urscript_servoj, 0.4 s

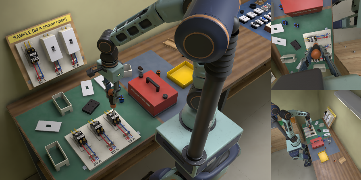R joints -29 6 6 124 -1 50 121, 325 209 1018, 0 0 -100, -100 -10 0, 32. Torso joints 366. Base. Camera -399 664 1920, 55 -44 -71, -62 -79 1
servoj([-0.5146, 0.1054, 0.1076, 2.1589, -0.0147, 0.8812, 2.1058])
rq_move(196)
set_torso([0.366])
set_base([0.000, 0.000, 0.0000])

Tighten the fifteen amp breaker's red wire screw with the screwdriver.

servoj([-0.5462, 0.1126, 0.0677, 2.1589, -0.0077, 0.8743, 2.6234])
rq_move(255)
